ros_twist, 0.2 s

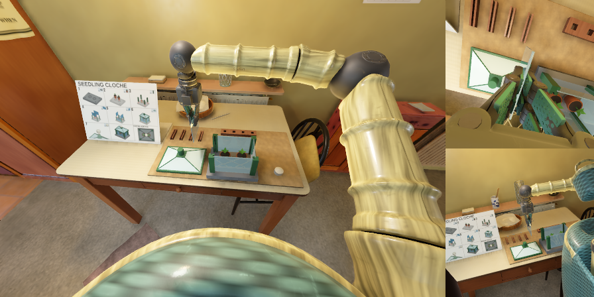R 640 177 955, 1 1 -100, 0 -100 -1, 3. Camera 130 7 1320, 69 7 -72, 9 -100 0

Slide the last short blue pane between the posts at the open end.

twist: {linear: {x: -0.137, y: -0.157, z: 0.086}, angular: {x: -0.02, y: -0.01, z: 0.05}}
gripper: {position: 0.000}
